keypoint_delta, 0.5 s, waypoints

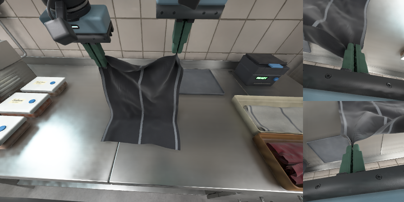R 64 101 285, 0 95 31, -100 -1 1, 2. L -140 143 293, 1 95 31, -100 0 2, 2. Base. Head 3 46. Camera 402, 0 72 70, 100 0 0

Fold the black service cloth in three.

R500500500496500500505500500 L500500500504500500495500501 B500500500
